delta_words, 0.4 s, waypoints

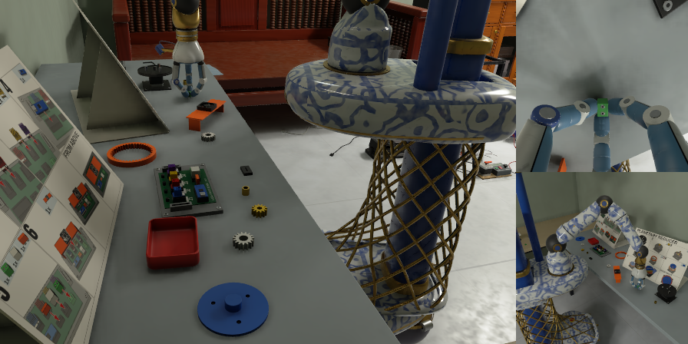R -186 405 1264, 1 100 0, 76 -1 65, 9, tips 0 -13 146, 12 8 146, -8 5 145. Base. Camera 427, 1 46 89, 100 -3 0

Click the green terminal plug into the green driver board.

R up 1 close 9t500504498i495495497m502499499 B500500500
